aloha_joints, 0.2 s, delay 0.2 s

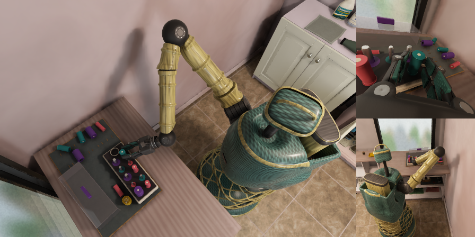R joints 144 31 35 138 33 66 129, 694 -139 100, 91 -4 -40, -5 -100 -1, 41. Torso joints 413. Base. Camera 571 294 1212, -14 -45 -88, -97 25 3
[2.510, 0.539, 0.605, 2.417, 0.569, 1.151, 2.250, 0.37, 0.413, 0.000, 0.000, 0.000]

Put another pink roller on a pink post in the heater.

[2.525, 0.542, 0.607, 2.416, 0.584, 1.142, 2.240, 0.38, 0.413, 0.000, 0.000, 0.000]
